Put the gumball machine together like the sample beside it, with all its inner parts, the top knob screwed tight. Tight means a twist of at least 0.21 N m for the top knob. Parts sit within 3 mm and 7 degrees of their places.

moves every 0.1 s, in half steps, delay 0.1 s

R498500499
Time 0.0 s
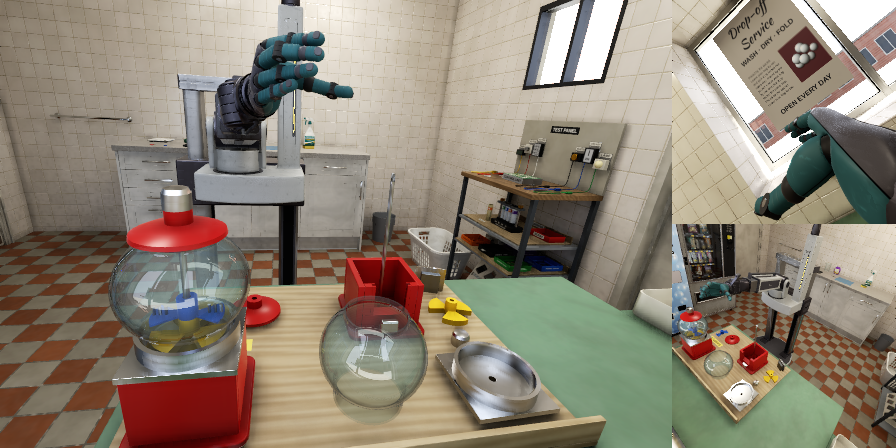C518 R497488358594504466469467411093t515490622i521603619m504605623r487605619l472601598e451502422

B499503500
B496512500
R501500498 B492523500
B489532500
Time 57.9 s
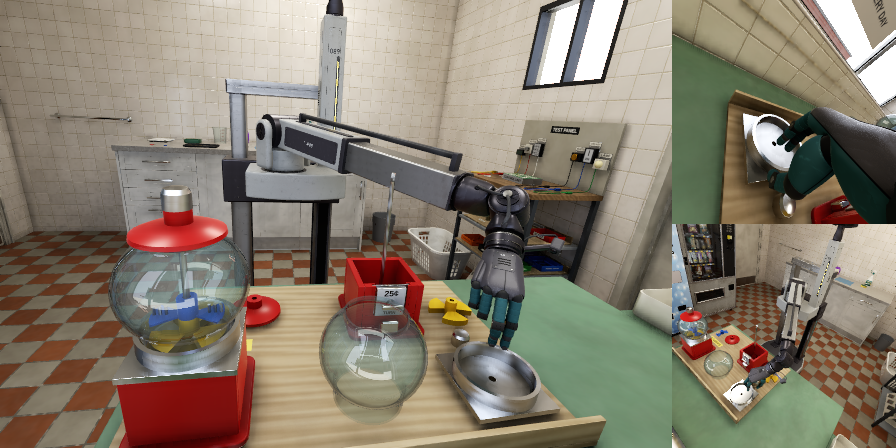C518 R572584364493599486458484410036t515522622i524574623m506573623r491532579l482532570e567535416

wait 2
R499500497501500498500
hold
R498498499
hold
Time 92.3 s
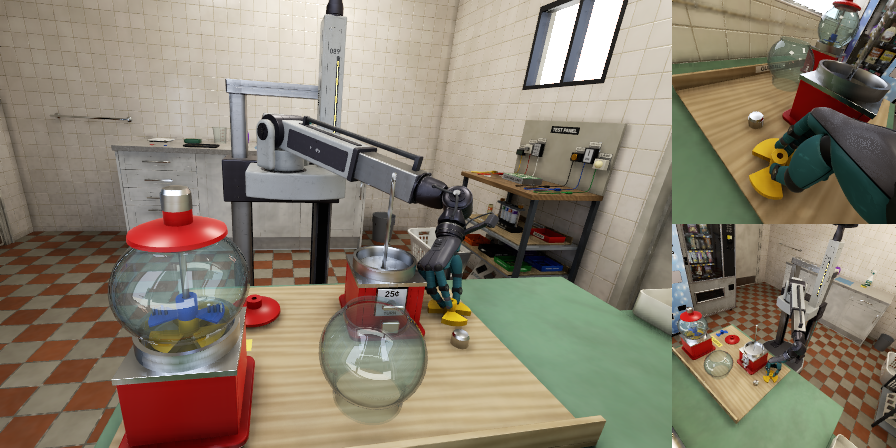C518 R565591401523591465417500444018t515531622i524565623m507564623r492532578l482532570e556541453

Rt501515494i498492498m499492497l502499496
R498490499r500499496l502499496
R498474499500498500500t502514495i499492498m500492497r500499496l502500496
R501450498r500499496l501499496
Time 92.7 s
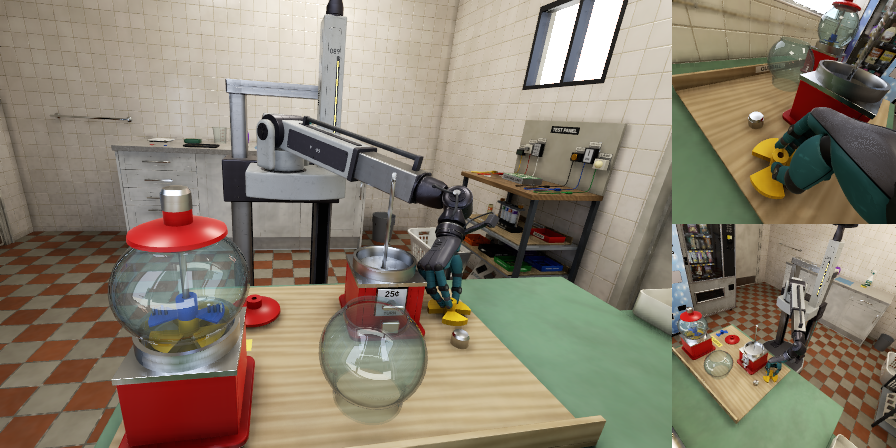C518 R565588401523591465417500444016t515533621i523565623m506563623r492530573l484531564e556539453

R501422498500496500500r500499496l501499496
R499406497500494500500r500499496l500499496
R498398499500494500500r500499496
R498394499500494500500r500499496
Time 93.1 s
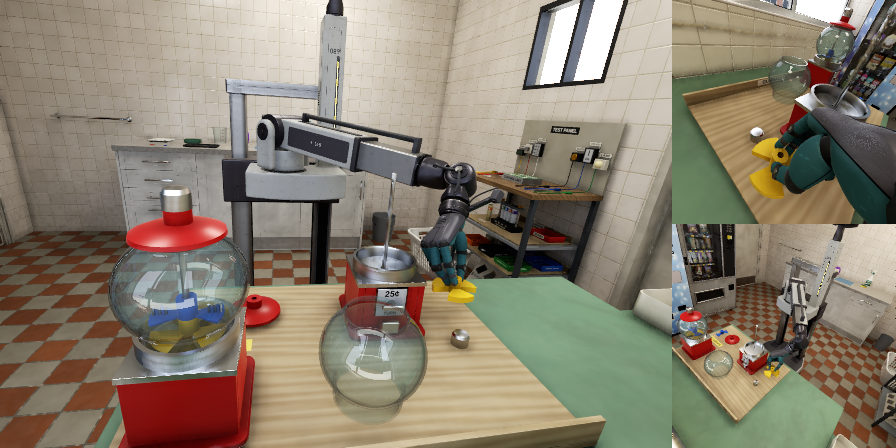C518 R565569401525591466419500441016t515533621i524564623m506563623r492529569l484530559e555523454

R499394497500492500500r500499496l500501499
R497394496500492500500
R497394496500492500500
R495394497500492500500r500501497l501501499
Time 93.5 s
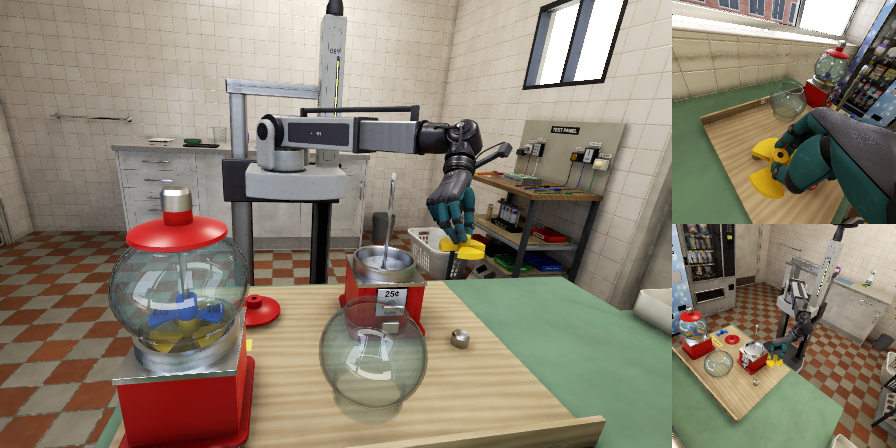C518 R566548401526591468423500437016t515533621i524564623m506563623r492528566l483531558e553503454

R488394496498492499500
R472402492498492499500
R449414489500492500500
R426426486500492500500
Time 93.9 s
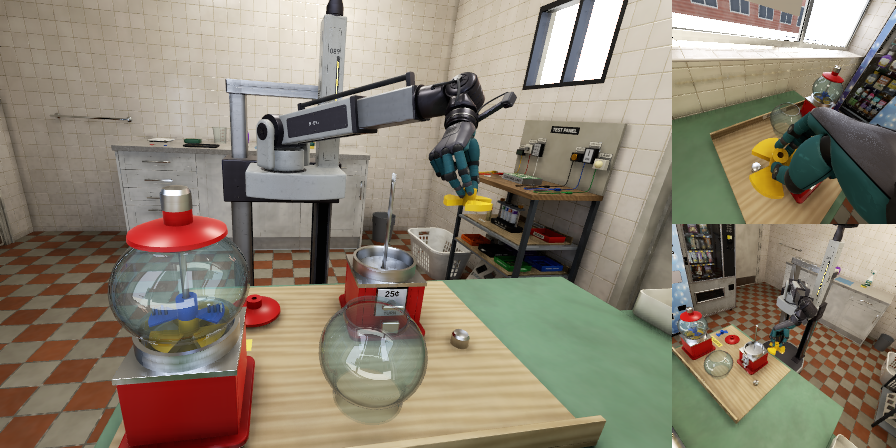C518 R560523400529591470427500431016t515533621i524564623m506563623r493529564l484531556e545485454

R412438483500492500500
R407446483500494500500
R407448483500494500500
R409462484500492500500
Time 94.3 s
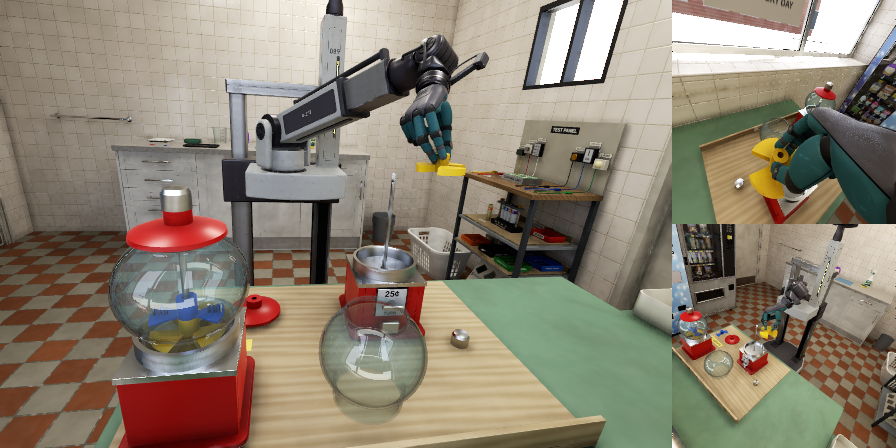C518 R540510397531591472431501427016t515533621i524564623m506563623r493529564l484531556e527474452

R414484484500492500500
R435506486497492501500
R466526491499494502500
R488528496500498500500
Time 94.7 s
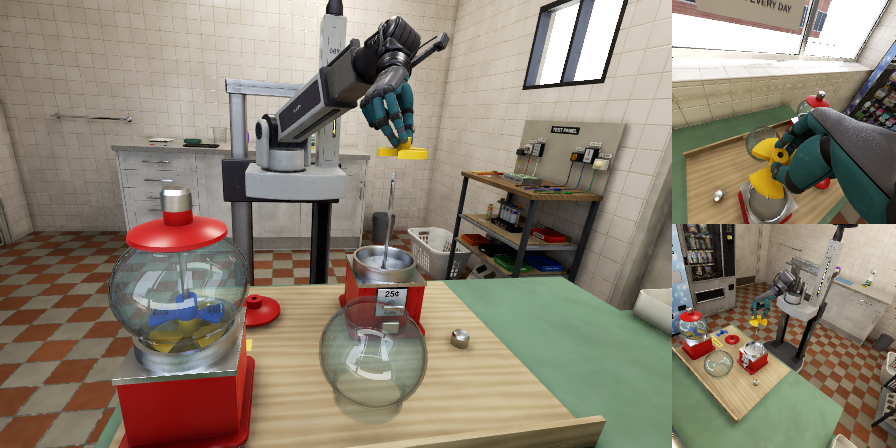C518 R527510395532591473436500423016t515533621i524564623m506563623r493529564l484531556e513475451

R498514499
hold
hold
Rt503513496i498491498
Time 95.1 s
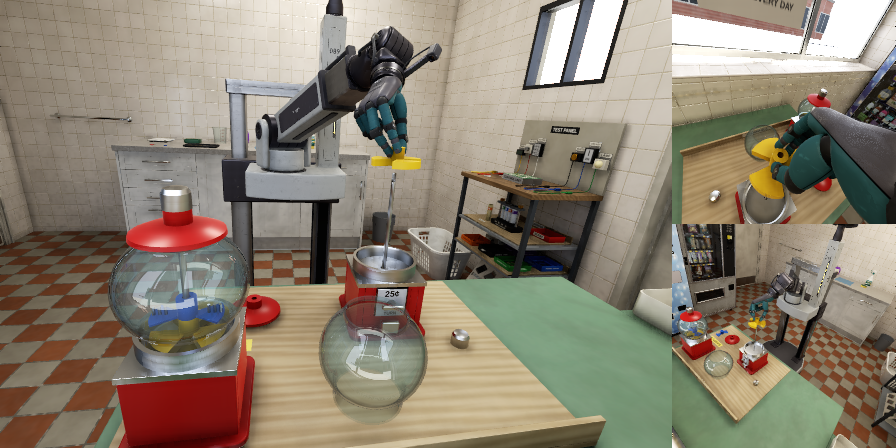C518 R527513395532591473436500423016t515533621i524564623m506563623r493529564l484531556e513477452

hold
hold
hold
R496508498501500503500
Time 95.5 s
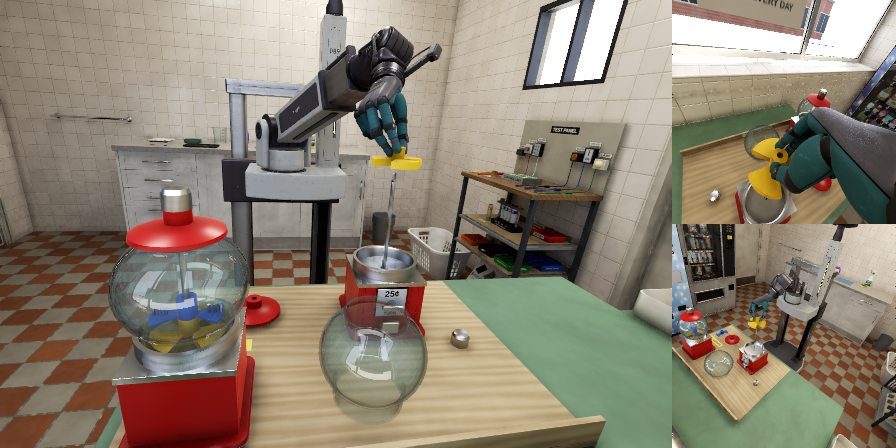C518 R527513395532591473436500423016t516532622i523564623m506562622r493529564l484531556e513477452

R496516500500502504500
R497518501t501515495
R498516499
R496514498502500501500
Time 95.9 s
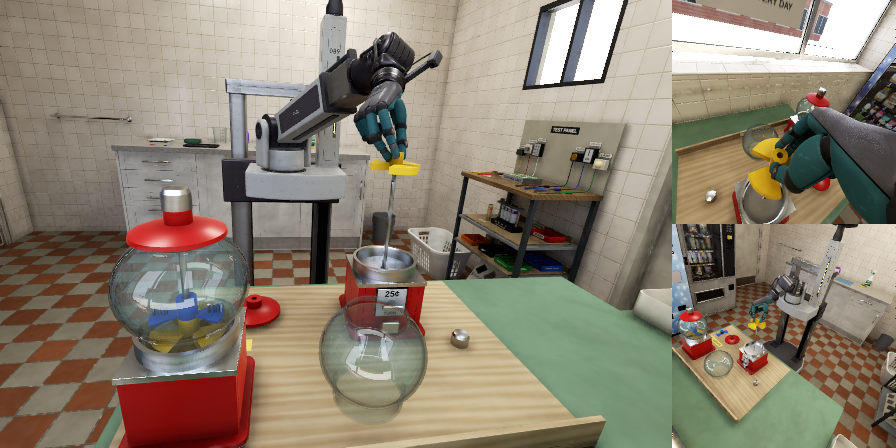C518 R526516395530591473435499424016t516532622i523564623m506562622r493529564l484531556e514480452

R496512498
R498508499
hold
hold
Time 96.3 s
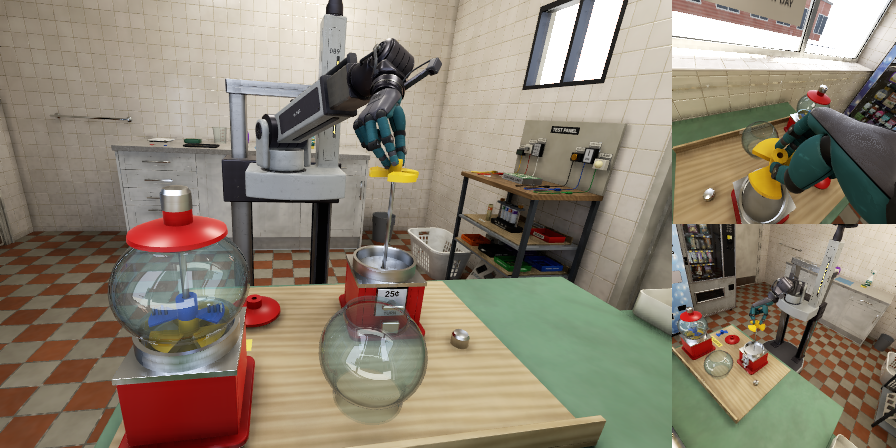C518 R526518395530592474435499424016t516532622i523564623m506562622r493529564l484531556e514481452

hold
Rt500514495
hold
hold
R497512496498496499500
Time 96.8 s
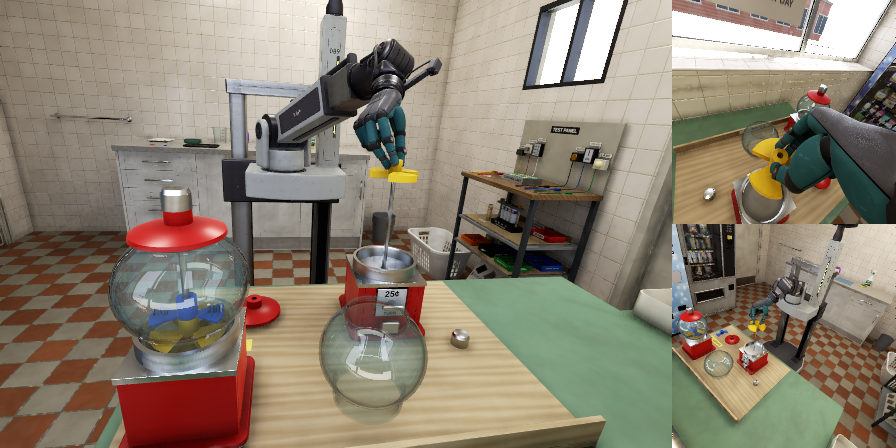C518 R526518395530592474435499424016t515532622i523564623m506562622r493529564l484531556e514481452

R496528495499492497500
R495552497501494498500
R496570498
R498584499
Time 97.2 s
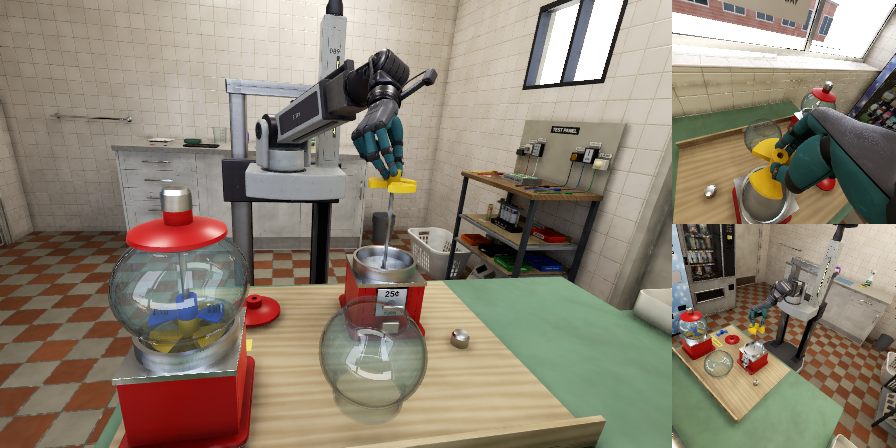C518 R526527395532591475438499421016t515532622i523564623m506562622r493529564l484531556e512490453

R498590499
R498590499
R498588499
R498580499
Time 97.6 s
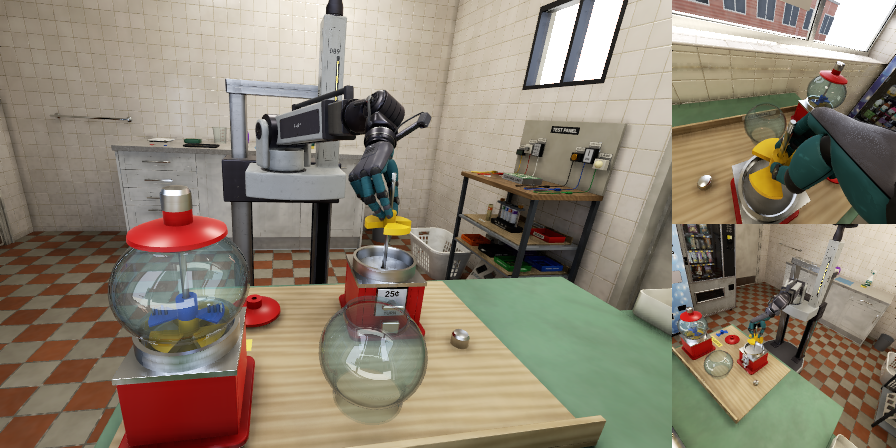C518 R526547395532591474438499421016t515532622i523564623m506563622r493529564l484531556e511507453

R498566499
R496546498
R496530500
R498522499
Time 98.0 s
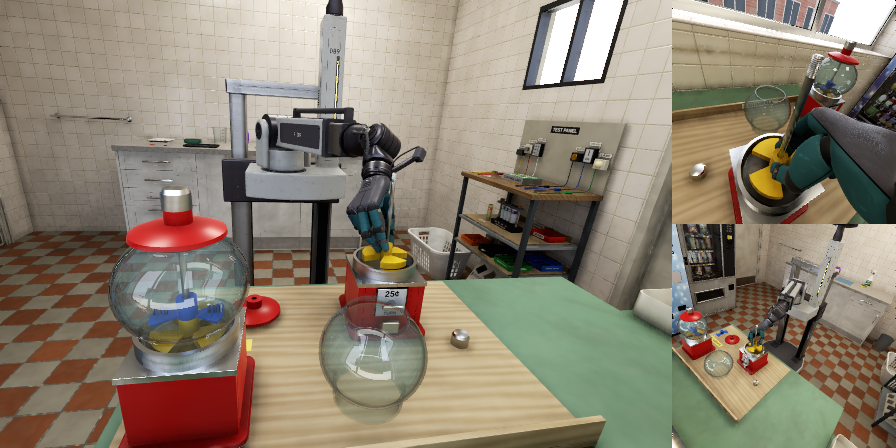C518 R526560395532591474438499421016t515532622i523564623m506563622r493529564l484531556e511516453

R498518499
R498512499
hold
hold
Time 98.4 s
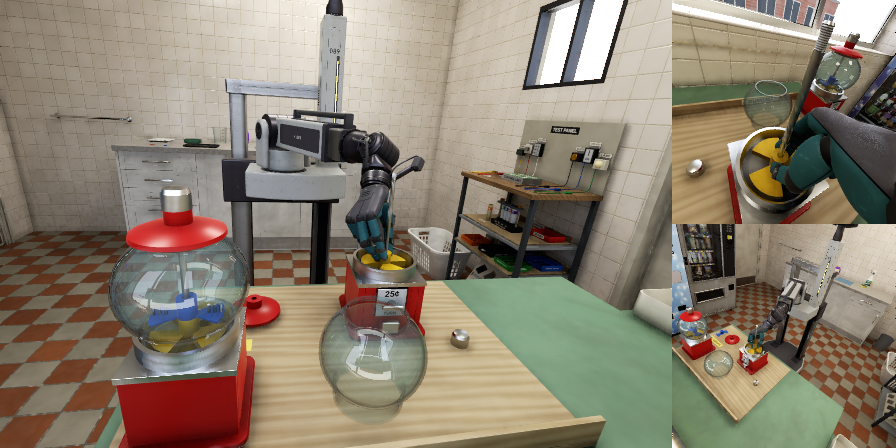C518 R526563395532591474438499421016t515532622i523564623m506563622r493529564l484531556e511518453

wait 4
R499502497t500507498i500496499m500497499
R499500497t500501500i500501500m500501500r500500501
Rt500499500r500500501
Rr500500499
Rt500499500i500501500m500501500r500500499
Rt500499500
Rt500495500i500505500m500505500r499500500l500500501
R496498498t500491500i500508500m500508500r499500503l499500502
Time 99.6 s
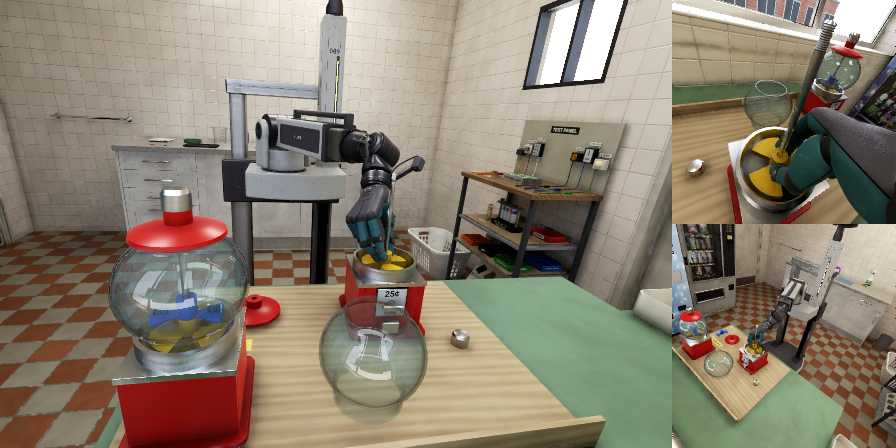C518 R526563395532591474438499421022t515529622i523568623m506566623r493529565l484531556e511518453

R491484504t500491500i500508500m500509500r499502509l499500509
R482470509i500504500l499500511
R468460506r500501506l500500506
R454458498500502500500r500501504l500501502
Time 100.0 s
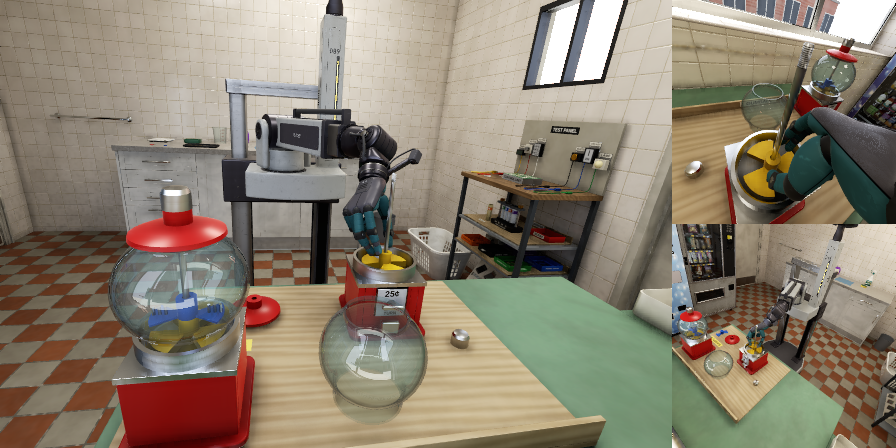C518 R522557397532591474438499421039t515521622i523575623m506575623r492530574l482531566e508513455

R431478484500512500500r500501503l500501502
R414504471500520500500l500501505
R403520465500522500500r500500502
R399522468500524500500l500501502
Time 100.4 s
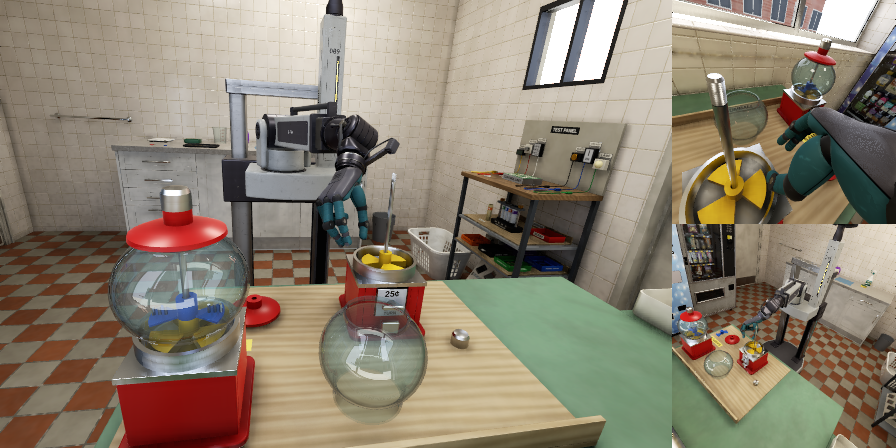C518 R505556392529591471429500429039t515520622i523575623m506575623r492531578l482532570e497512451

R397522473500526500500l500500501
R397522478499524502500
R397522482499524502500
R396522484500524500500
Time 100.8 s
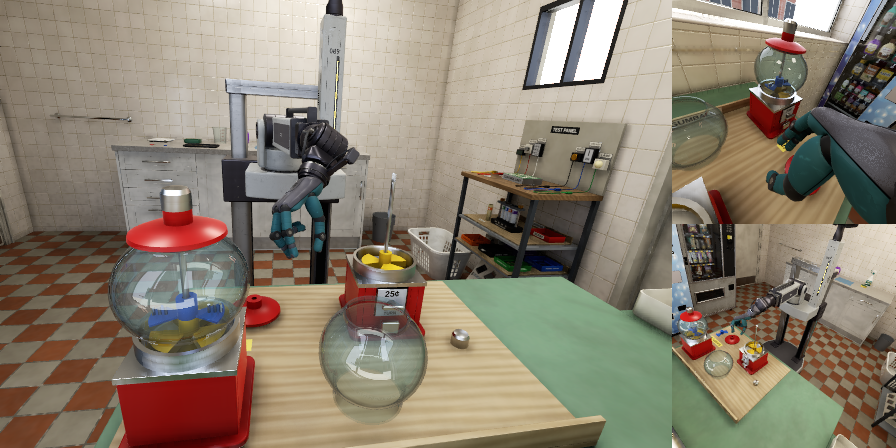C518 R479561387523591465416500445039t515520622i523575623m506575623r492531579l482532570e484516447

R394520487500524500500
R394520492499526502500
R395520497499526502500
R396522500500524500500
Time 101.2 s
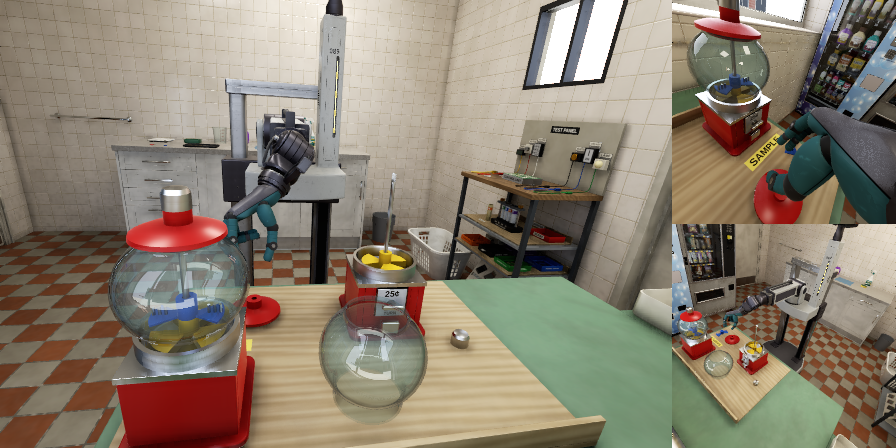C518 R456566385516591461408500461039t515520622i523575623m506575623r492531579l482532570e471520443

R401532500500526500500
R408544499501528503500
R430560495501528503500
R456570493500526500500
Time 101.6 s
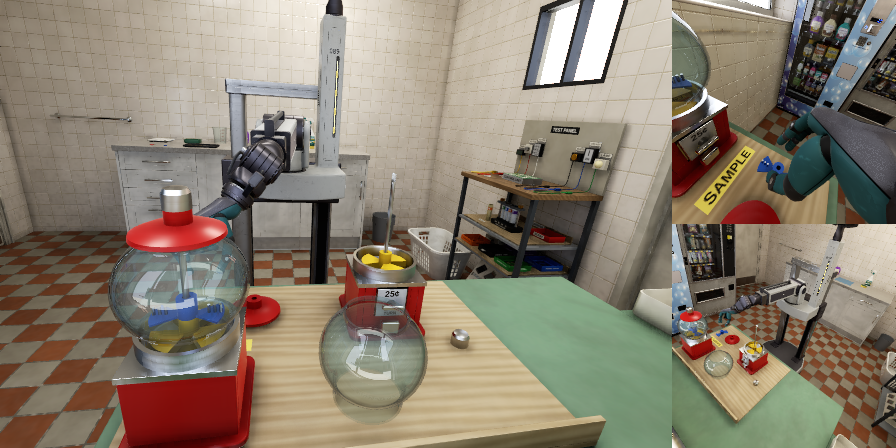C518 R439574385509591459402500478039t515520622i523575623m506575623r492531579l482532570e460527440

R479562493500520500500
R493544496502512501500
R498522499502506501500
hold
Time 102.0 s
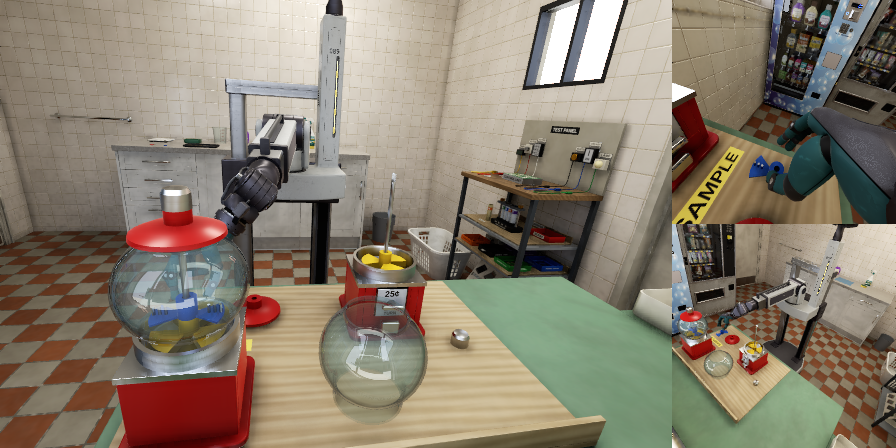C518 R436584385505591459401500489039t515520622i523575623m506575623r492531579l482532570e460535436

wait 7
R501502498
hold
hold
hold
R503510499
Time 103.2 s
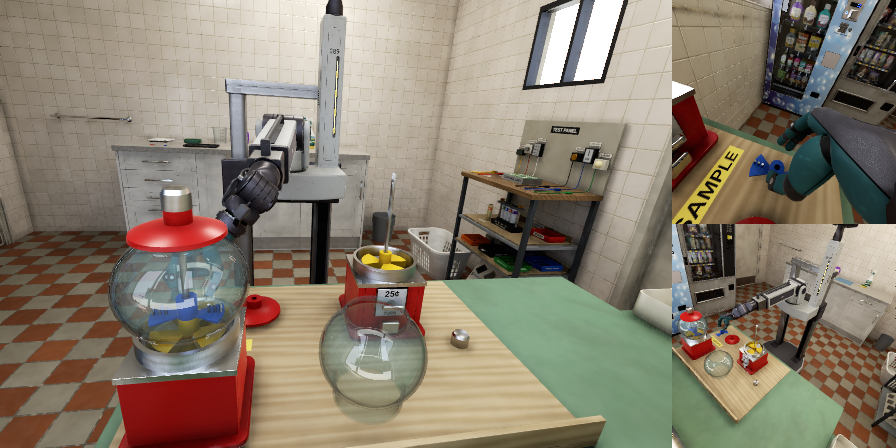C518 R436584385505591459401500489039t515520622i523575623m506575623r492531579l482532570e460535436

R503522499498502499500
R502528501
R500528500
R500526500
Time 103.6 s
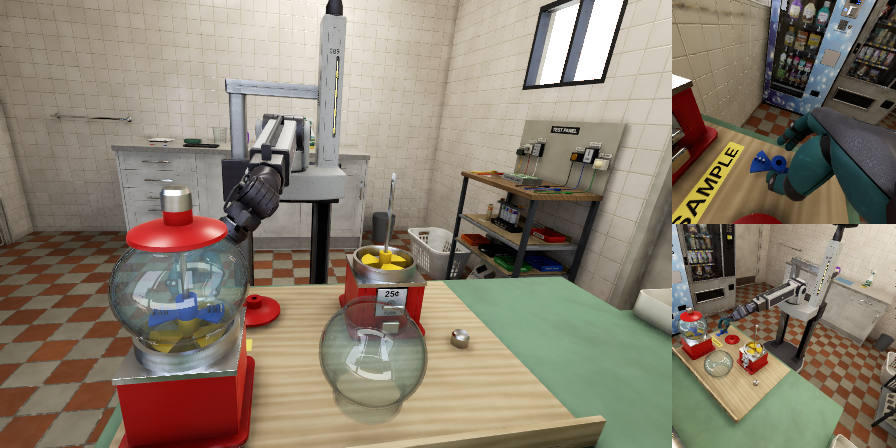C518 R437590385504591458401500490039t515520622i523575623m506575623r492531579l482532570e461540436

R500522500
R499512497
R499504497
hold
